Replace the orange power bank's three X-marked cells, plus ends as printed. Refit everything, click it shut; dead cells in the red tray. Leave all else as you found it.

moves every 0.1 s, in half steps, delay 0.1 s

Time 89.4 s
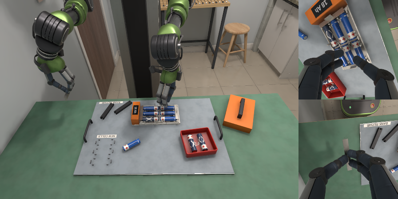C544 R415606378509600500600491498000t500492645i512506646m488507646e422552464 L509623372483597480564526572019t500518645i512483647m488482647e530552451

L461488464510596498500
L465488466504590503500
L470488471497580506500
L477492478495566507500
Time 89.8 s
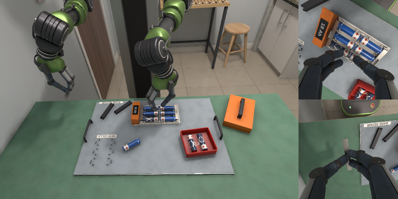C544 R415606378509600500600491498000t500492645i512506646m488507646e421552464 L503622366478598496592522532019t500518645i512482647m488482647e527550444

L482492485495548505500
L489496490495530503500
L495498495
L498498500
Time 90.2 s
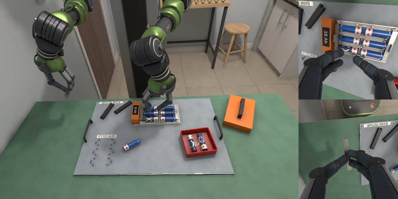C544 R415606378509600500600491498000t500492645i512506646m488507646e421552464 L499620362475597501597525499019t500518645i512482647m488482647e526550442

hold
hold
hold
L502510502t500503500i500497500m500498500
L502522502500500502500
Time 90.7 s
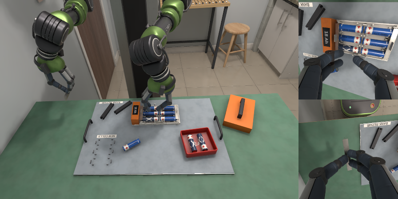C544 R415606378509600500600491498000t500492645i512506646m488507646e421552464 L499620362474597501597526498019t500518645i512482647m488482647e526550442

L502530502i500498500
L502534502
L502530502
L502524502
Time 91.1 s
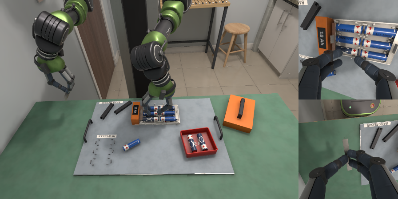C544 R415606378509600500600491498000t500492645i512506646m488507646e421552464 L499626362474596501596526498024t500521645i512480647m488481647e526550442

L500520502498500500500
L500520502
L500518502
L500516502
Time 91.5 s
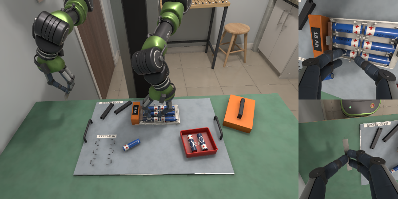C544 R415606378509600500600491498000t500492645i512506646m488507646e421552464 L499630362474596500596526498024t500521645i512480647m488480647e525550441

L498510502
L495504503
L491502503t500501501
L488502502
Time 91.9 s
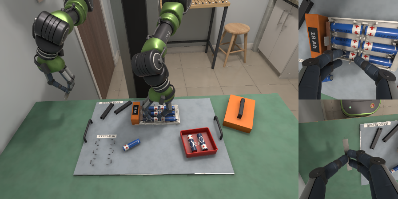C544 R415606378509600500600491498000t500492645i512506646m488507646e422552464 L498631362474597500597526498024t500521645i512480647m488480647e525550441

L490498502
L491494503
L493490503
L493488503t500497500
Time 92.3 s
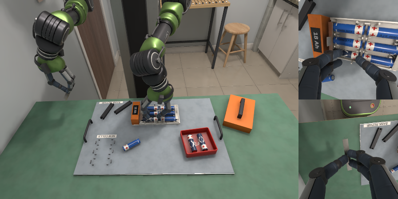C544 R415606378509600500600491498000t500492645i512506646m488507646e422552464 L497630362474597500597526498027t500524646i512480647m488480647e525550441

L493484503
L493482503t500495499
L495484505500494502500t500494499
L497490508500488500500
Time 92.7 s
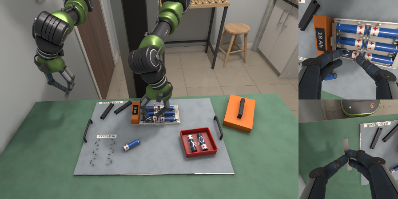C544 R415606378509600500600491498000t500492645i512506646m488507646e421552464 L496628363474597500597526498027t500524647i512480647m488480647e525550441

L499494510500478500500t500494498
L498498512500472500500t500494498
L498498514500470502500
L498500516500472502500
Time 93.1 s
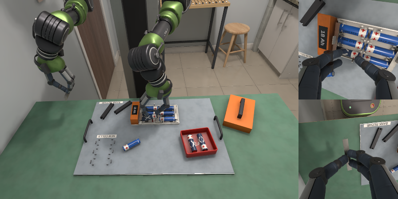C544 R415606378509600500600491498000t500492645i512506646m488507646e421552464 L496627364475597497596526511024t500522646i512480647m488480647e525550442

L498502512502480502500
L501502506
L506500501500496500500
L508496499t500496499
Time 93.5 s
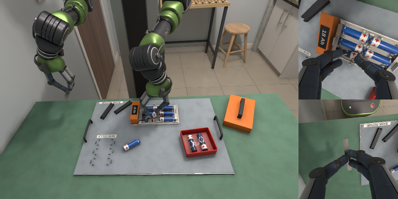C544 R415606378509600500600491498000t500492645i512506646m488507646e421552464 L497628365474596494594526521023t500520645i512480647m488480647e526550443

L508488501500504498500
L504480501501512496500t500499500
L498482498501530492500t500503501
L494488497502550488500
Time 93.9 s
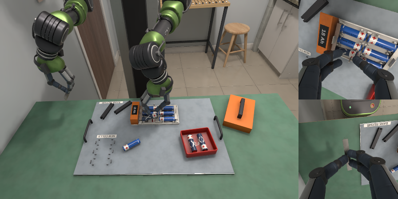C544 R415606378509600500600491498000t500492645i512506646m488507646e421552464 L497625365476597496596524514021t500518645i512480647m488480647e526550443

L491496493503572482500
L489502492505590481500t500502500
L487506490511602481500
L487508490514606486500
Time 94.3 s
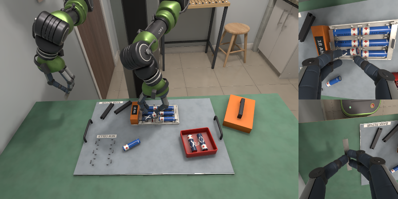C544 R415606378509600500600491498000t500492645i512506646m488507646e421552464 L496625364486599507595515473023t500521645i512480647m488480647e524550441

L488508488520608489500
L487510490523606493500
L489508490525600498500
L491506493524588502500
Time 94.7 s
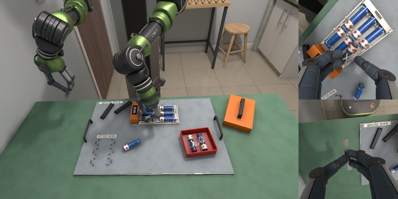C544 R415606378509600500600491498000t500492645i512506646m488507646e421552464 L494627362505597526554519418024t500521645i512480647m488480647e520548436

L493504493520566503500
L495502495516546502500
L498502500508524501500
hold
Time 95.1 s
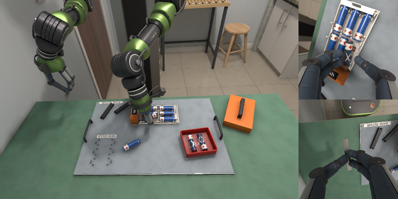C544 R415606378509600500600491498000t500492645i512506646m488507646e421552464 L493628361513594533525529407024t500521645i512480647m488480647e519547433

L502498502500502500500
L502498502
hold
L500500502i500501500m500501500
L499512506t500497499i500503499m500503499
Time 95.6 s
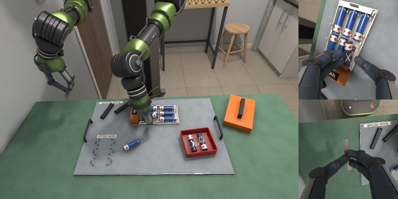C544 R415606378509600500600491498000t500492645i512506646m488507646e421552464 L493628361514593533524529407024t500521645i512480647m488481647e519547433

L499522510498500500500t500498500i500502500m500501500
L500532514t500497499i500502499m500503499
L500530514498500502500t500495499i500504499m500505499
L500522510498500502500t500500501i500499500m500499500
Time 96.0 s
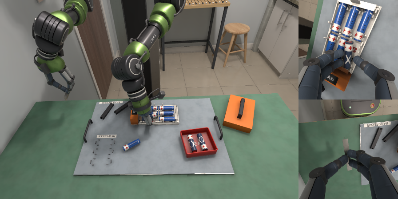C544 R415606378509600500600491498000t500492645i512506646m488507646e421552464 L493632362514594532524528407019t500519645i512482646m488483646e519547433

Li500499501
Lm500497501
hold
Lt500502500
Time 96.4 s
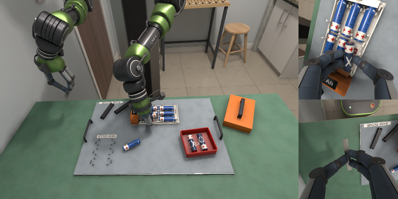C544 R415606378509600500600491498000t500492645i512506646m488507646e421552464 L493634363513594531524528407018t500518645i512483646m488482646e519548434

Lt500497500i500504500m500504500
Lt500496500i500505500m500505500
Lt500496500i500505500m500505500
Lt500498499i500502499m500502499
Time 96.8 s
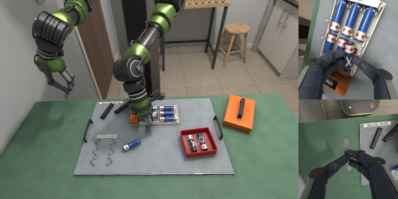C544 R415606378509600500600491498000t500492645i512506646m488507646e421552464 L492634363513594531524528407014t500516646i512485647m488485647e519548434

Lt500493496i500506497m500506497
Lt500487494i500510496m500510496
Lt500486494i500511496m500511496
hold
Li500511496
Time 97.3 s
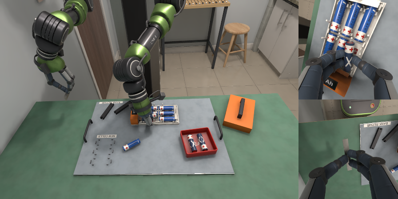C544 R415606378509600500600491498000t500492645i512506646m488507646e421552464 L493634363513594531524528407012t500515644i512486646m488485646e519548434

hold
hold
L502496502501500492500
L504494503502500484500
L504492503503500480500
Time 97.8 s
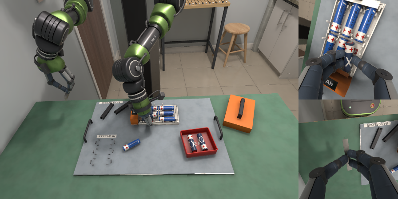C544 R415606378509600500600491498000t500492645i512506646m488507646e421552464 L493634363517593532525527407012t500515644i512486646m488486646e518547433

L504490503503500482500
L504488503
L502482502
L504472503500500498500
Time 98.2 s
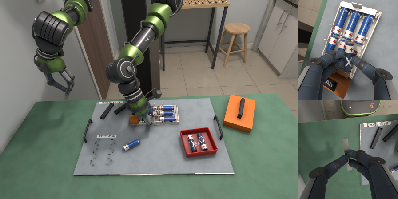C544 R415606378509600500600491498000t500492645i512506646m488507646e421552464 L493632363524591533527526407012t500515644i512486646m488486646e516546431

L506460501500496498500
L518462491492484497500
L534468479484470496500
L558480462475448494500
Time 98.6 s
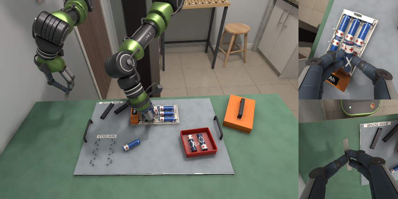C544 R415606378509600500600491498000t500492645i512506646m488507646e421552464 L496626361523592531535522409012t500515644i512486646m488486646e517547433

L579488447467428493500
L596494438463410492500
L605496431460402494500
L608496427462396498500
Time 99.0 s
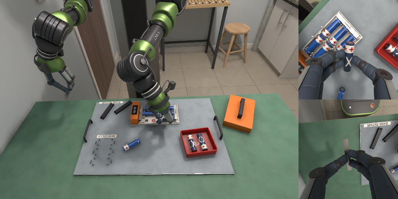C544 R415606378509600500600491498000t500492645i512506646m488507646e421552464 L511625350513597520576503435012t500515644i512486646m488486646e520546428

L608498429463396503500
L599496434469404505500
L587496444475416506500
L565496457481434505500
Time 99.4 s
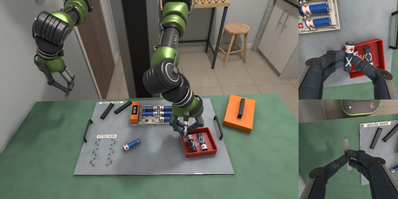C544 R415606378509600500600491498000t500492645i512506646m488507646e421552464 L529624338502600505599498490012t500515644i512486646m488486646e525542418

L547498473487454504500
L524498485493474503500
hold
hold
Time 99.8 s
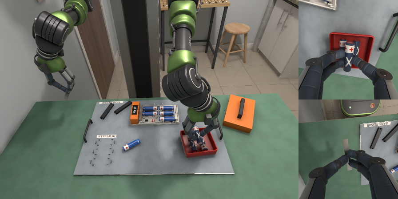C544 R415606378509600500600491498000t500492645i512506646m488507646e421552464 L535624334499600500599501511012t500515644i512486646m488486646e527540413

hold
L500498502
hold
L500506500
L502518498
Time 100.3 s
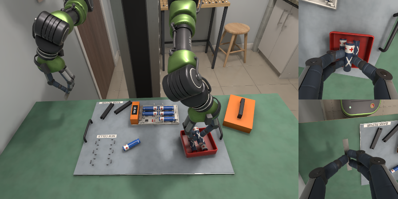C544 R415606378509600500600491498000t500492645i512506646m488507646e421552464 L535625333499600500599501511012t500515644i512486646m488486646e527540413

L502528498
Rt500506498m500494497 L502534500
L500528502
hold
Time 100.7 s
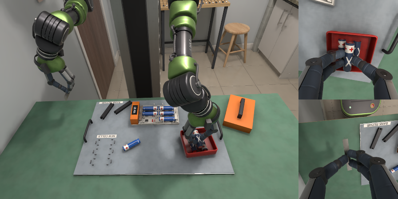C544 R415606378509600500600491498000t500492645i512506646m488506646e421552464 L535630333499600500599501511012t500515644i512486646m488486646e526537409

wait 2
L500498502t500491497i500508497m500508497
Lt500497499i500503499m500503499
Lt500501500i500499500m500499500
Lt500502500i500498500m500498500
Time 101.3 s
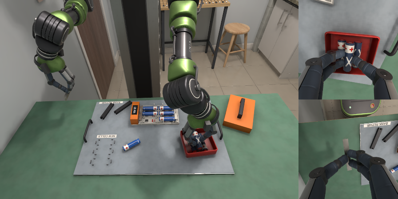C544 R415606378509600500600491498000t500492645i512506646m488507646e421552464 L535631333499600500599501511013t500516645i512485646m488485646e526537408

hold
hold
Lt500501500i500498500m500499500
L502484502m500499500
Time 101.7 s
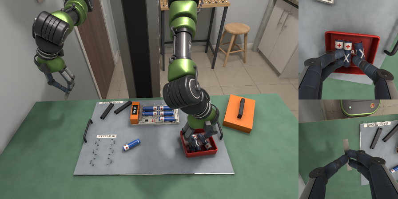C544 R415606378509600500600491498000t500492645i512506646m488507646e421552464 L535631333499600500599501511017t500517645i512484646m488484646e526537408

L500468502t500501500m500499500
L498454502498498500500m500499500
L491450503498492500500t500501500
L477458505498476498500
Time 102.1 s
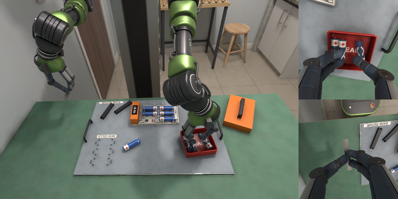C544 R415606378509600500600491498000t500492645i512506646m488507646e421552464 L535626333499600499599501512019t500518645i512482646m488483646e527539412

L457466504498458498500t500501501
L433476504496436499500
L417480504492418499500
L406482506486408502500
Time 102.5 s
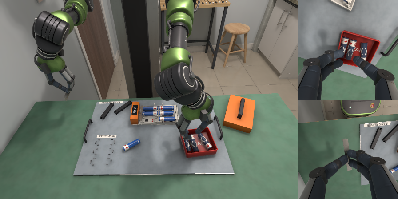C544 R415606378509600500600491498000t500492645i512506646m488507646e421552464 L526620333501600497592501539020t500519646i512482646m488482646e523536408

L404482508479404505500
L403484510470404514500
L407484510467406517500
L405484510477404519500
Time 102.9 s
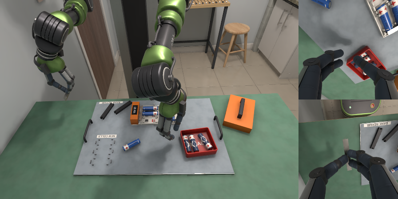C544 R415606378509600500600491498000t500492645i512506646m488507646e421552464 L511618333502599486561510579020t500519646i512482646m488482646e519536408

L402484506491402519500
L401484501506402513500
L403486500515404508500
L411486501511412508500
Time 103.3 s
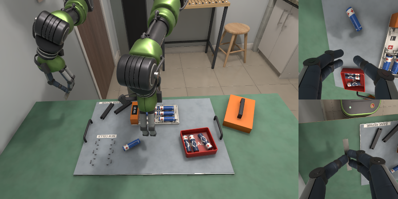C544 R415606378509600500600491498000t500492645i512506646m488507646e421552464 L492615334506598480498520598020t500519646i512482646m488482646e514534406

L422486505503424509500
L441488505495442507500
L461492506493460505500
L479494505495478503500
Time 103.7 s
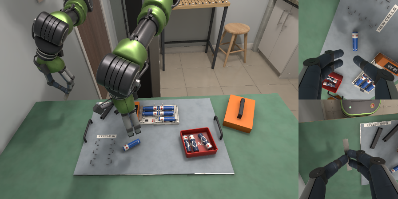C544 R414606378509600500600491498000t500492645i512506646m488507646e421552464 L478613335510598486456517588020t500519646i512482646m488482646e511533406

hold
L500498500500496502500
hold
hold
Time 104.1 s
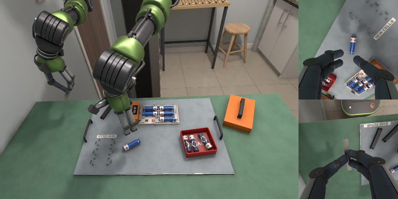C544 R415606378509600500600491498000t500492645i512506646m488507646e421552464 L476612335510598485449518584020t500519646i512482646m488482646e511533406

Rt500507497m500495498 L502500502
R501508504e501510496 L502508502e498508498
R501526504e501528496 L502526502e498524498
R500544502e501544496 L500544502e499540496
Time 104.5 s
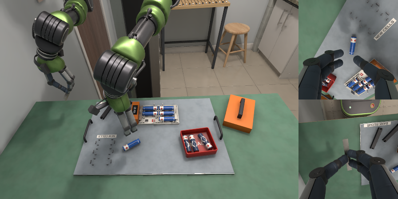C544 R415607378509600500600491498000t500492645i512506646m488507646e421554464 L477614335509598485449518584020t500519646i512482646m488482646e511535406

R500554500e501552496 L500554502e499548496
R500556500e501552496 L500554500e499550496
R502548502e501552496 L502546502e500552500
R502530502e500540498 L502530502e500540500
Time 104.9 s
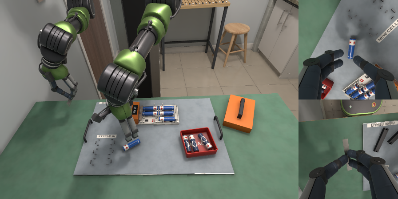C544 R414616378509600500600491498000t500492645i512506646m488507646e421563464 L476623335510598485449518584020t500519646i512482646m488482646e511544406

hold
hold
hold
hold
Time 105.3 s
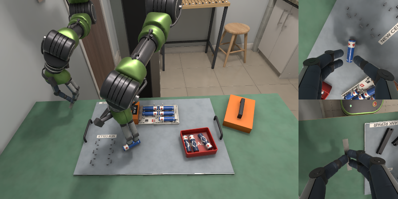C544 R415619378509600500600491498000t500492645i512506646m488507646e421566464 L477626335509598485449518584020t500519646i512482646m488482646e511547406

hold
L500510502t500503500i500496500m500496500
L499520504500502502500
L501536504i500497500
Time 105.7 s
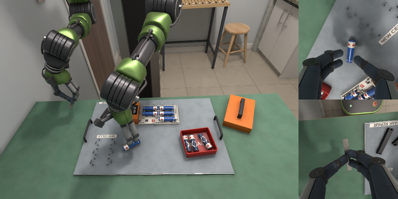C544 R415619378509600500600491498000t500492645i512506646m488507646e421566464 L476627335509598485449518584023t500521646i512480646m488481646e511546406

L502544502498504502500
L502542502
L502534500500502500500
L502518500
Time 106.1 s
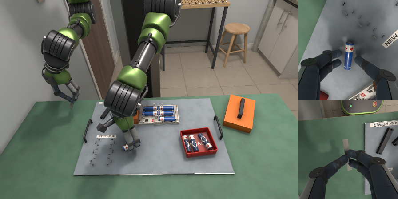C544 R415619378509600500600491498000t500492645i512506646m488507646e421566464 L476635335508598485451518585027t500522646i512479646m488478646e510543403

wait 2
Lt500501500
hold
Lt500496500i500504500m500504500
Lt500495500i500505500m500505500
